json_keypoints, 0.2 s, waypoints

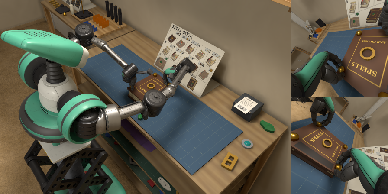R 630 -72 88, 2 1 -100, -3 100 1, 19, tips 16 30 124, 23 62 124, 6 64 124, -9 40 62, -21 39 56. L 454 49 91, -2 2 -100, -55 -83 -1, 20, tips 15 -30 124, 24 -65 125, 7 -65 125, -10 -40 63, -21 -39 56. Base. Camera -193 -859 1081, 46 56 -70, 77 -63 0
{"right": {"points": [627.1, -73.5, 208.4, 630.5, -91.1, 88.2, 629.2, -52.5, 88.7], "thumb": [16.5, 29.7, 123.8], "index": [23.0, 62.1, 124.5], "middle": [5.7, 64.4, 124.2], "ring": [-9.5, 40.4, 61.9], "little": [-21.3, 39.3, 56.0]}, "left": {"points": [456.0, 46.8, 210.6, 442.7, 32.4, 90.6, 464.7, 65.8, 90.8], "thumb": [14.8, -30.2, 124.0], "index": [23.8, -65.3, 125.0], "middle": [6.5, -65.1, 124.6], "ring": [-9.6, -39.9, 63.1], "little": [-20.6, -38.8, 56.4]}, "base": [0.0, 0.0, 0.000]}

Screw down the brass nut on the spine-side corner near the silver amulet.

{"right": {"points": [626.9, -72.7, 208.4, 630.1, -83.7, 88.4, 629.6, -59.9, 88.6], "thumb": [16.4, 39.0, 121.4], "index": [22.9, 59.8, 123.8], "middle": [5.8, 60.9, 123.2], "ring": [-9.5, 40.5, 59.9], "little": [-20.3, 40.3, 54.0]}, "left": {"points": [456.0, 48.4, 210.6, 446.6, 40.0, 90.7, 460.4, 60.5, 90.7], "thumb": [15.6, -37.4, 121.7], "index": [23.2, -60.7, 124.0], "middle": [6.5, -62.8, 123.7], "ring": [-9.7, -40.0, 60.8], "little": [-20.1, -39.1, 54.9]}, "base": [0.1, -0.1, 0.000]}
